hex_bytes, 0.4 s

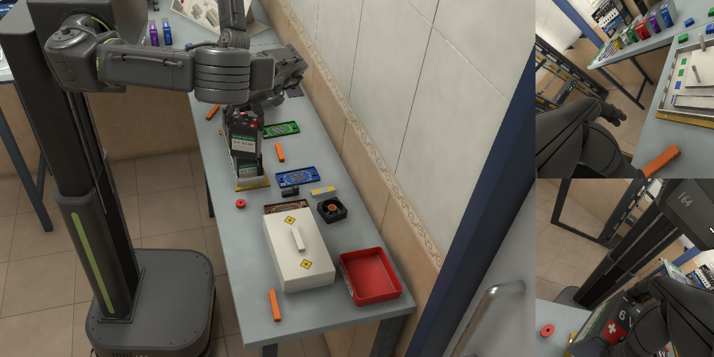R -49 760 977, -1 100 -1, -98 -1 21, 64, tips 12 2 105, 20 78 105, 6 78 105, -8 36 47, -18 35 43. L -174 878 1327, 0 100 0, 93 0 -38, 80, tips 12 7 104, 20 -86 105, 5 -86 106, -8 -34 56, -18 -33 50. Base. Camera 1886, 0 69 72, 100 -1 0

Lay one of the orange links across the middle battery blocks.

45F8978A180E80040C6508007F280080281180B80181180C80080080080080080080D7FC80480080080001F800800800800800800800800800800800800800800800800800800
